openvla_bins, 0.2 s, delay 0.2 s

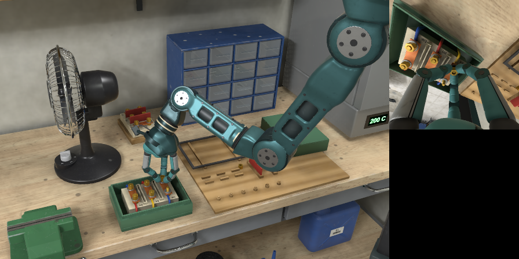R -91 132 1219, -1 85 53, 91 -21 36, 9, tips 0 -13 152, 11 6 152, -11 6 153. Base. Camera 833, 2 -85 -53

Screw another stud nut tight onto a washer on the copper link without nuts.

128 128 128 130 70 91 25 128 127 128 130 129 128 127 129 128 128 128 128
